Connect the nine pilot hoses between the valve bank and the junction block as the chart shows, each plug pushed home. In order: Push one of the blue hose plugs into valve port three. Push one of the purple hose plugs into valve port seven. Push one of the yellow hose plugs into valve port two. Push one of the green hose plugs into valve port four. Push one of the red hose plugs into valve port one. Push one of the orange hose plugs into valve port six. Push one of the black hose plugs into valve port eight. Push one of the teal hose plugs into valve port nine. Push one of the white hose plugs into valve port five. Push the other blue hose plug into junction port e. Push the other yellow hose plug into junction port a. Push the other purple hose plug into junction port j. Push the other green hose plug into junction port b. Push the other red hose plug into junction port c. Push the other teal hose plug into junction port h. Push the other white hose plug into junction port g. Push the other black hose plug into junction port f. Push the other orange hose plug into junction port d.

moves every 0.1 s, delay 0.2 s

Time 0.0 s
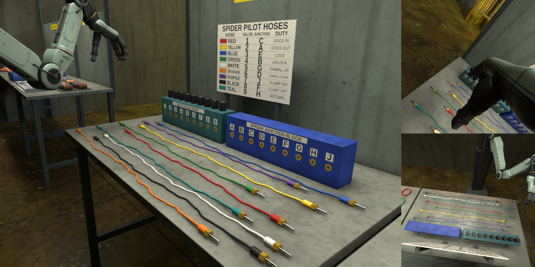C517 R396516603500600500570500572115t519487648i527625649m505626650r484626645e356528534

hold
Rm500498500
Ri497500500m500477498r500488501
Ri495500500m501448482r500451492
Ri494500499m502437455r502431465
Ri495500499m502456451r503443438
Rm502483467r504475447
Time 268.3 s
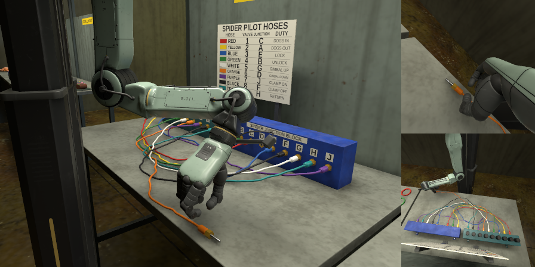C517 R498592401494600506429500430011t522535628i524577630m508553589r487548580e441527454

R501502498496503498500
R500504495491505497500
R500506494489506496500
R500508494488506494500
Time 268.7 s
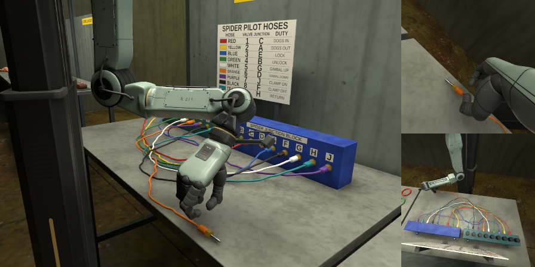C517 R499592399496600500426497433011t522535628i524577630m508553589r487548580e441527454

R500514496491504494500
R500520498495501496500
R500519499498500497500
R500514500500499498500t500501500i500499500
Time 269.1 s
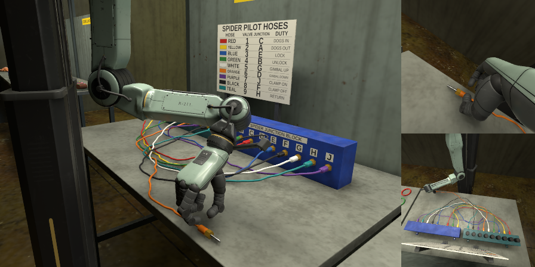C517 R499597397502599487422494438011t522535628i524577630m508553589r487548580e439527454

R499508500t500504500i500495500
R499503500500500499500
R500500500t500503500i501495500
Rt500502500i501495500
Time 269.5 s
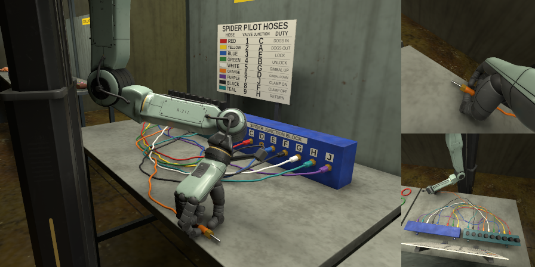C517 R499603397505599486422495437006t522538628i524574630m508553589r487548580e438527454

R500499500500501500500t500498500i500499500
Rt500501499i500498498m500500499r500500499
Rm500500497r500500497
Rt500503499i500497499m500500496r500500496
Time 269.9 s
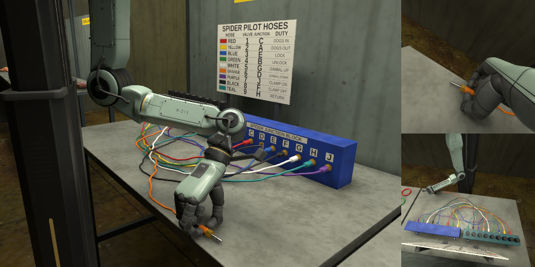C517 R499602397505599486422495438006t522537629i524572631m508553589r487548580e439527454

Rm500500496
Rt500503499i500496499r500501497
Rt501504499i501496499m500500498
Rt501505498i501495498
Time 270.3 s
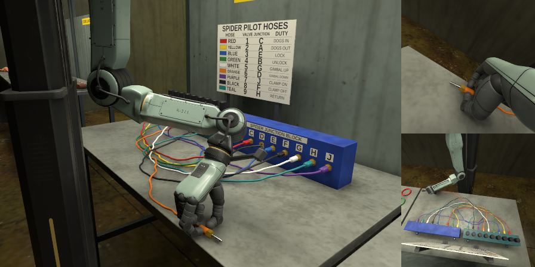C517 R499602397505599486422495438004t522539628i524570630m508553585r487549576e439527454

Rt501506498i501494498
hold
R500501500500499500500t500507498i501493497m500500499
Rr500500499
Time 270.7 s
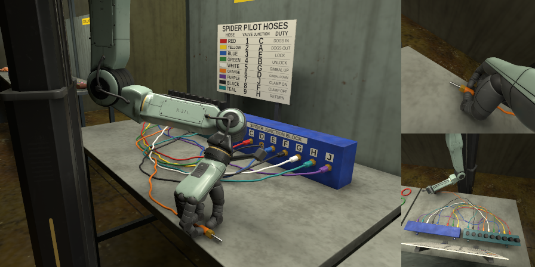C517 R499602397505599486422495438003t523539628i524570631m508553583r487550574e439527454

Rt501508497i502492496
hold
Rt501509496i502490495m500500499r500500499
hold
R500499500t500510496m500500498r500501498
R500497500t501511496i502489495m500500497r500501498
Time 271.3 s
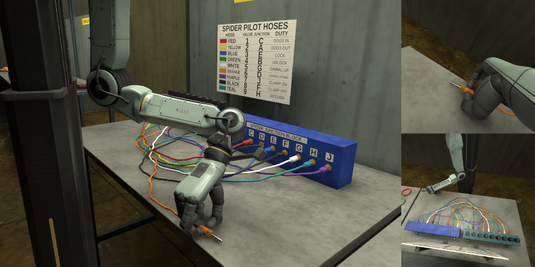C517 R499602397505599486422495437002t523540628i525570631m508553582r487550573e438527454

R500494500i502488494r500501497
R500489500t501511495i501488493m500501497
R500482500500501502500t501510495r500501498
R500479500501501503500i501489494m500501498r500501498
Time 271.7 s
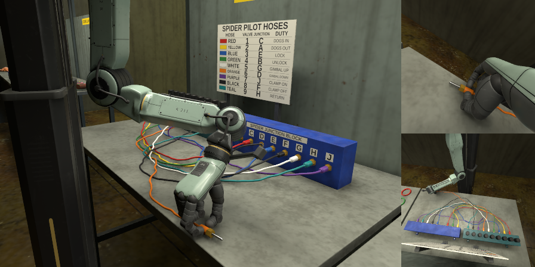C517 R499600397505599486422495437002t523540628i526570631m508553579r487551570e438527455

R501486500
R501495500t500509496i502490494m500500499
hold
Rm500500499
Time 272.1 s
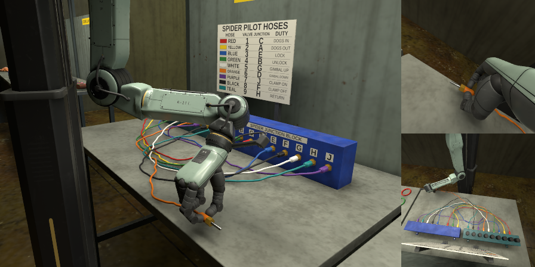C517 R499594397503599487422494438002t523540628i524570631m508554577r487552568e438527454

R500498500
R501487500501498502500
R502476501504496504500
R504478506507492505500
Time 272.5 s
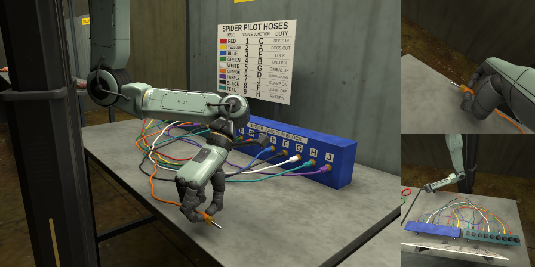C517 R499591397502599488423493437002t523540628i524570631m508554576r487552567e438527454

R506486511510489505500
R507494514512487504500
R508499514512486503500
R507500515511486503500
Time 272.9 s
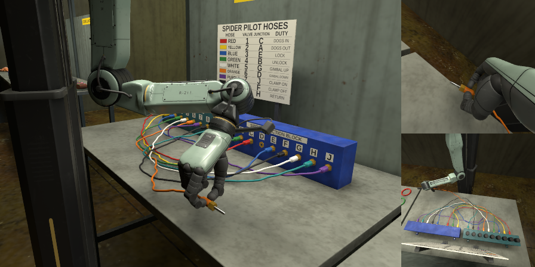C517 R501584401497600499432497427002t523540628i524570631m508554576r487552567e439527454

R507500515511487503500
R507500515511486502500
R507499515511486502500
R506498516511486502500
